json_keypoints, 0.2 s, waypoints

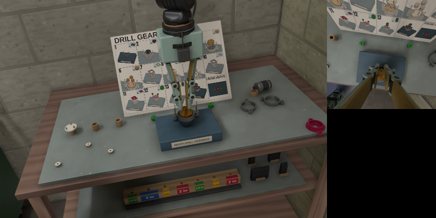R 608 -490 125, 0 0 -100, 0 -100 0, 15. Camera -162 -364 637, 82 -6 -56, -15 -98 -11
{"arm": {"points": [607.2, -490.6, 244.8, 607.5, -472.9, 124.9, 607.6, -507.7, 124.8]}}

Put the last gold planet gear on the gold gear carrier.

{"arm": {"points": [607.1, -490.6, 243.8, 607.5, -465.4, 123.9, 607.6, -515.2, 123.8]}}
